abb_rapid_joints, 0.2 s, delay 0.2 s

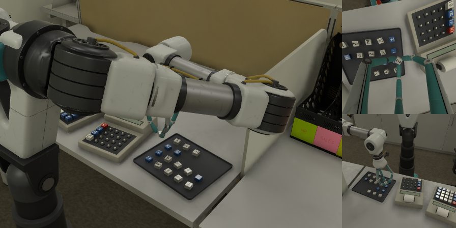R joints 69 37 -88 121 70 -81 36, 459 -29 82, -2 14 -99, 68 73 9, 20, tips 0 -16 199, 15 8 199, -14 8 199. Torso joints 377. Camera -344 -670 821, 67 50 -55, 61 -79 1
MoveAbsJ [68.6,37.2,-88.0,121.0,70.4,-81.5,36.4], vmax, fine, tool0;
g_MoveTo 20.1;
Set_thumb [0.0,-16.4,199.0];
Set_index [14.7,7.9,199.5];
Set_middle [-13.9,8.1,199.3];
Set_torso [377.4];

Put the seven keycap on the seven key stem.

MoveAbsJ [63.9,25.5,-85.9,117.9,66.2,-81.2,67.8], vmax, fine, tool0;
g_MoveTo 4.8;
Set_thumb [0.0,-15.0,198.7];
Set_index [10.5,6.2,198.4];
Set_middle [-9.3,6.8,198.3];
